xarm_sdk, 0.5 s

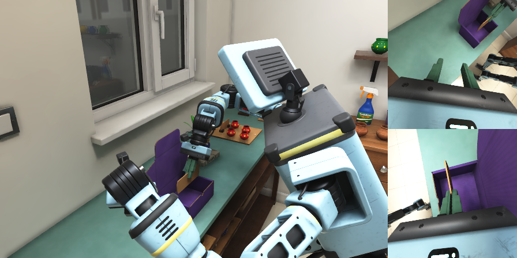R 484 -8 141, 19 50 -85, 94 -34 1, 2. L 550 340 262, 19 -62 -76, -96 -29 0, 44. Base. Camera 282 919 752, 18 -90 -40, -98 -19 0
right.set_servo_cartesian([484.1, -8.5, 140.7, 179.5, -32.2, 70.3])
right.set_gripper_position(18)
left.set_servo_cartesian([550.0, 339.7, 262.1, -179.7, -40.3, -73.2])
left.set_gripper_position(343)
base.move(0.0, 0.0, 0.0)

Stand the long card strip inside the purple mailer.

right.set_servo_cartesian([492.0, -13.8, 121.3, 179.6, -32.1, 71.8])
right.set_gripper_position(0)
left.set_servo_cartesian([550.2, 339.6, 262.0, -179.7, -40.3, -73.2])
base.move(-0.1, 0.0, 0.0)
